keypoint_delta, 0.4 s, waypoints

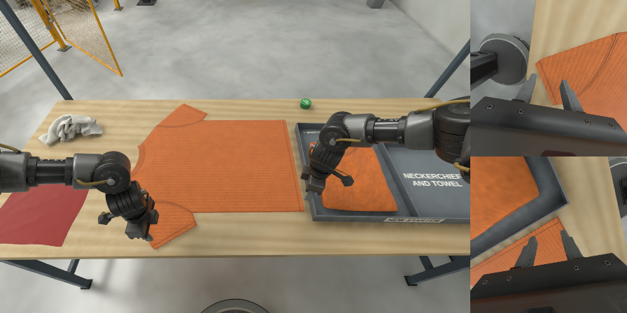R 256 702 398, 0 100 0, -31 0 -95, 46. L -267 717 267, 0 100 0, -1 0 100, 46. Base. Head 0 52. Camera 805, 0 79 62, 100 0 0

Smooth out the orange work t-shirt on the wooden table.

R482521501479500497522500503 L500506500500500494500500506 B500500500
